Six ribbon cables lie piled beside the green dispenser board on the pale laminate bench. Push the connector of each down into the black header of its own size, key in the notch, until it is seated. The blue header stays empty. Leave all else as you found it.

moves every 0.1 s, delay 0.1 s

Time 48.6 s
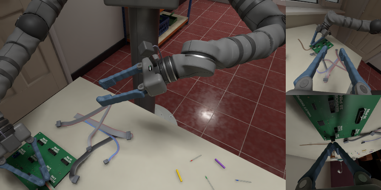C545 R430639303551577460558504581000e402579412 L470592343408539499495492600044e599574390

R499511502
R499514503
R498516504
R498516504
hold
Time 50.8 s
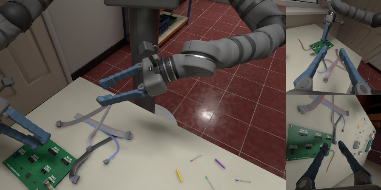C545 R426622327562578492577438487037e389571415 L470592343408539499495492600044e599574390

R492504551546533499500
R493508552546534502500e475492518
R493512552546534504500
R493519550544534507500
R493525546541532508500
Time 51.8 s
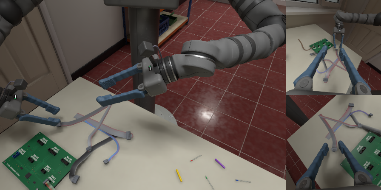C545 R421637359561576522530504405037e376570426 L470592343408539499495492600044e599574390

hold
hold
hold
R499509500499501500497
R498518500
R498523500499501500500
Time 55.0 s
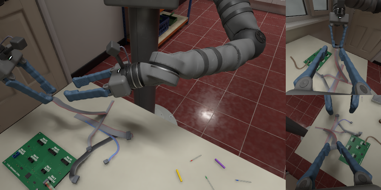C545 R428605355550586498505495400024e364556434 L449593348405530506509510599044e582583388

R530457484493511500500
R522469488495508499500 L500500500
R515480492496505499500
R509489496
hold
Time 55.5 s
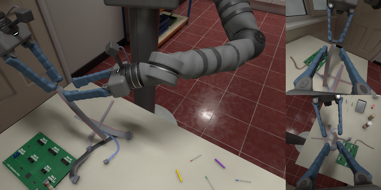C545 R438590350549586484491487401024e365549431 L448593348405530505509510599044e581583388

hold
R500500500
hold
hold
hold
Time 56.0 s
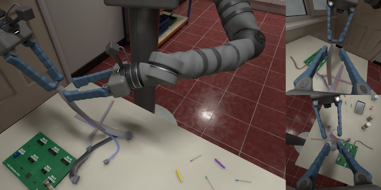C545 R439589349549586484491486401024e365549430 L448593348405530505509510599044e581583388

hold
hold
hold
hold
hold
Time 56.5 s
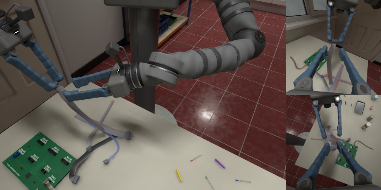C545 R439589349549586484491486401024e365549430 L448593348405530505509510599044e581583388

hold
hold
hold
hold
hold
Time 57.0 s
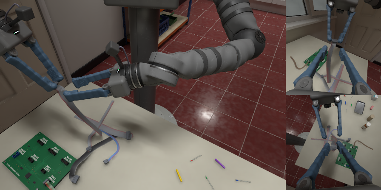C545 R439589349549586484491486401024e365549430 L448593348405530505509510599044e581583388

hold
hold
hold
hold
hold
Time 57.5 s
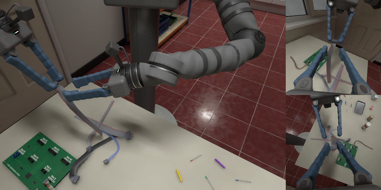C545 R439589349549586484491486401024e365549430 L448593348405530505509510599044e581583388

hold
L491503499501508504486
L483505499501516508500
L477506499500519513500
L478504500499517515500
L484503501499510512500
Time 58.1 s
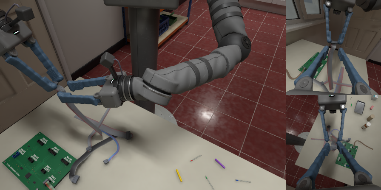C545 R439590349549586484491486401024e365549430 L443594348404521521524511597030e571587388

L489502501
hold
L498500501500500501470
L499500500
hold
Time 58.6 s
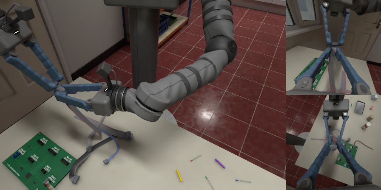C545 R439589349549586484491486401024e365549430 L440595348405513527529514595002e562590389

hold
hold
hold
R500500500500500500515
hold
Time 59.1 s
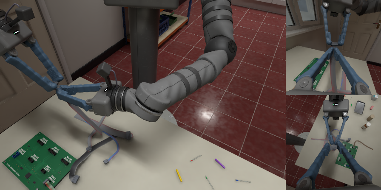C545 R439589349549586484491486401024e365549430 L440595348405513527529514595000e562590389

hold
hold
hold
hold
R497500500502499492500
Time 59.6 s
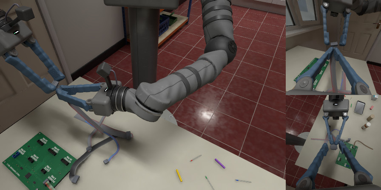C545 R439589349549586484491486401039e365549430 L440595348405513527529514595000e562590389

R492501501506495479500
R487501502507493468500
R485501502505493461500
R486499501500496462500
R487500500497499465500e503540518
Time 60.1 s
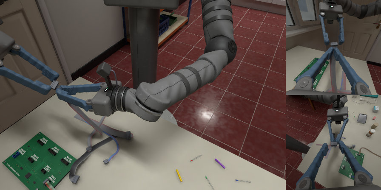C545 R435590350576564494495496400039e364556434 L440595348405513527529514595000e562590389

R490499500495501471500e506540516
R493500500495502477500e508539514
R495500500496502484500e509531510
R497500500497501491500e507522506
Re505513503
